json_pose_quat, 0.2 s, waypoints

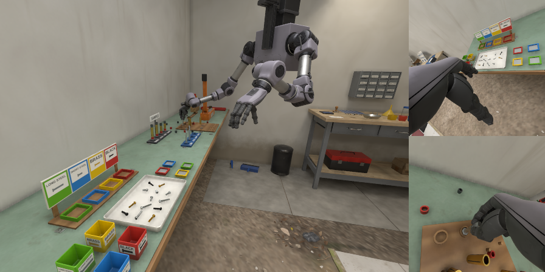R 442 -608 69, 0 0 -100, 18 -98 0, 4, tips 15 37 124, 21 57 125, 5 55 124, -11 40 63, -27 38 57. L 593 425 283, 0 0 -100, -100 0 0, 96, tips 15 12 123, 26 -105 124, 5 -106 125, -16 -106 122, -40 -102 103. Base. Camera 1080 1004 464, -45 -84 -31, -88 47 2
{"right": {"position": [0.442, -0.608, 0.069], "rotation": [0.001, -0.996, -0.093, -0.001], "gripper": 0.004, "thumb": [0.015, 0.037, 0.124], "index": [0.021, 0.057, 0.125], "middle": [0.005, 0.055, 0.124], "ring": [-0.011, 0.040, 0.063], "little": [-0.027, 0.038, 0.057]}, "left": {"position": [0.593, 0.425, 0.283], "rotation": [0.000, 0.707, -0.707, 0.000], "gripper": 0.096, "thumb": [0.015, 0.012, 0.123], "index": [0.026, -0.105, 0.124], "middle": [0.005, -0.106, 0.125], "ring": [-0.016, -0.106, 0.122], "little": [-0.040, -0.102, 0.103]}, "base": [0.000, 0.000, 0.000]}

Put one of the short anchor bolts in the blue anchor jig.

{"right": {"position": [0.442, -0.607, 0.087], "rotation": [0.000, -0.994, -0.108, 0.001], "gripper": 0.000, "thumb": [0.016, 0.045, 0.121], "index": [0.020, 0.051, 0.123], "middle": [0.005, 0.053, 0.123], "ring": [-0.011, 0.040, 0.061], "little": [-0.027, 0.038, 0.055]}}
